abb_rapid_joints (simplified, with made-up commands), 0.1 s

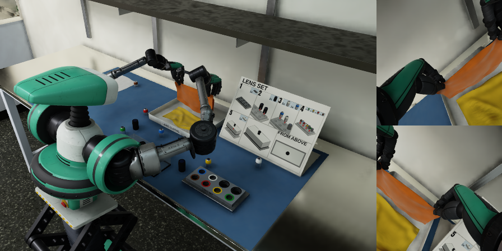R joints 106 31 -77 79 -119 65 -138, 694 -81 182, 25 8 -96, 95 17 26, 0, tips 15 37 126, 21 52 126, 4 51 126, -13 47 122, -28 49 109. L joints 96 32 -63 80 54 -71 35, 695 110 177, 24 -7 -97, -95 17 -25, 0, tips 15 -38 126, 22 -50 126, 4 -49 126, -13 -47 122, -28 -49 110. Torso joints 208. Base. Camera -394 -919 906, 62 56 -55, 67 -75 0
T_ROB_R: MoveAbsJ [105.7,30.9,-76.6,79.1,-119.4,64.9,-138.3], v10, fine, tool0;
T_ROB_R: g_MoveTo 0.0;
T_ROB_R: Set_thumb [15.0,37.3,126.2];
T_ROB_R: Set_index [20.7,51.8,126.1];
T_ROB_R: Set_middle [3.9,50.7,126.1];
T_ROB_R: Set_ring [-12.6,47.1,121.8];
T_ROB_R: Set_little [-27.8,48.5,109.4];
T_ROB_L: MoveAbsJ [95.9,31.6,-62.6,80.3,53.6,-70.7,35.1], v10, fine, tool0;
T_ROB_L: g_MoveTo 0.0;
T_ROB_L: Set_thumb [15.3,-38.0,125.7];
T_ROB_L: Set_index [22.3,-50.4,125.7];
T_ROB_L: Set_middle [4.5,-49.3,126.0];
T_ROB_L: Set_ring [-12.8,-47.0,122.0];
T_ROB_L: Set_little [-27.9,-48.6,109.6];
Set_torso [207.8];
Set_base [0.0,0.0,0.0];

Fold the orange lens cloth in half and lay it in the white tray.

T_ROB_R: MoveAbsJ [104.8,29.1,-77.0,74.9,-121.6,60.5,-139.2], v200, fine, tool0;
T_ROB_R: Set_thumb [16.0,53.5,121.3];
T_ROB_R: Set_index [20.2,45.3,124.0];
T_ROB_R: Set_middle [4.3,45.5,123.7];
T_ROB_R: Set_little [-27.7,48.5,109.4];
T_ROB_L: MoveAbsJ [95.1,30.0,-62.7,76.5,50.8,-65.9,34.4], v200, fine, tool0;
T_ROB_L: Set_thumb [16.1,-52.4,121.2];
T_ROB_L: Set_index [20.9,-42.9,123.0];
T_ROB_L: Set_middle [4.7,-45.4,123.8];
T_ROB_L: Set_ring [-12.8,-46.9,122.0];
T_ROB_L: Set_little [-27.8,-48.6,109.6];
Set_base [0.0,-0.1,0.0];
